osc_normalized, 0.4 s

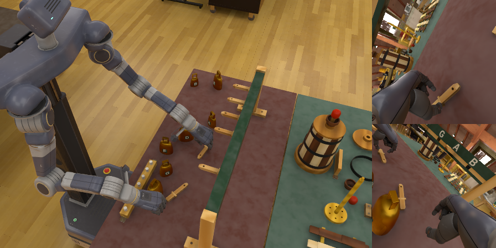R 503 -199 103, 14 6 -99, 91 38 16, 18, tips 15 24 125, 15 70 126, 7 44 75, -10 40 66, -22 39 60. L 570 203 49, 6 30 -95, -98 22 0, 18, tips 15 -24 124, 15 -70 125, 6 -43 74, -10 -40 66, -21 -39 60. Base. Camera 815 -703 1256, -24 62 -75, 93 36 0

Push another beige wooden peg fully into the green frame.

[0.000, -0.002, 0.002, 0.000, 0.000, 0.000, 0.61, 0.000, 0.000, 0.000, 0.000, 0.000, 0.000, 0.000, 0.000, 0.000, 0.000, 0.000, 0.000, 0.000, 0.000, 0.000, -0.003, 0.000, -0.171, 0.000, 0.000, 0.000, 0.77, 0.001, -0.025, 0.000, 0.000, 0.023, 0.000, 0.000, 0.000, 0.000, 0.000, 0.000, 0.000, 0.000, 0.000, 0.000, 0.000, 0.000, 0.000]
